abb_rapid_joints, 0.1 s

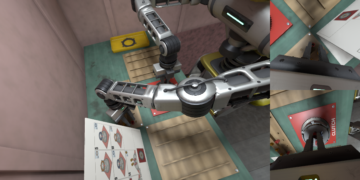R joints 88 21 -102 119 -98 77 9, 311 -18 89, 0 4 -100, -100 0 1, 14. L joints 79 -2 -100 34 -95 98 -17, 526 105 44, -23 33 -92, 82 58 0, 24. Torso joints 466. Base. Camera 505 312 599, -7 -54 -84, -96 26 -9
T_ROB_R: MoveAbsJ [88.3,20.7,-102.1,118.6,-97.6,77.3,8.8], vmax, fine, tool0;
T_ROB_R: g_MoveTo 13.6;
T_ROB_L: MoveAbsJ [79.2,-2.4,-100.0,34.2,-95.2,98.5,-17.2], vmax, fine, tool0;
T_ROB_L: g_MoveTo 23.6;
Set_torso [466.1];
Set_base [0.0,0.0,0.0];

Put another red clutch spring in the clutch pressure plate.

T_ROB_R: MoveAbsJ [88.2,18.6,-103.0,117.0,-97.5,78.8,9.4], vmax, fine, tool0;
T_ROB_R: g_MoveTo 28.6;
Set_base [-0.2,0.0,0.0];
